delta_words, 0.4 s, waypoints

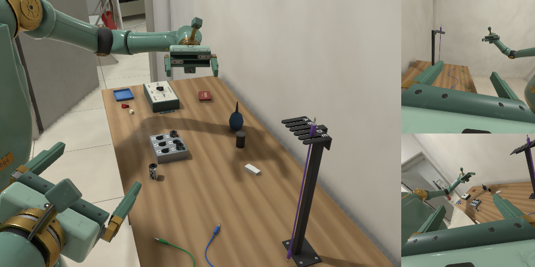R -146 312 400, 25 7 97, 89 38 -26, 110. L -21 360 882, 9 7 -99, -100 -4 -9, 110. Base. Camera 693, 0 53 85, 100 0 0

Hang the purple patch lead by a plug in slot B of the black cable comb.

R right 1 down 1 near 1 tipaway 0 L right 1 near 1 tipaway 0 B530476544
